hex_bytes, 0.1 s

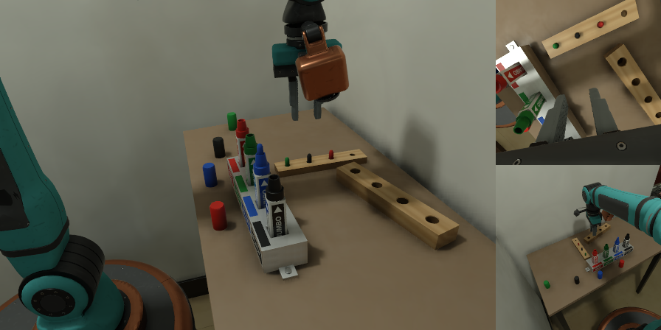R 85 241 603, 0 100 -1, 100 0 -2, 30. Camera 402, -4 49 87, 100 9 0

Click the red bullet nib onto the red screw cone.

8B788A89E800800800BB3
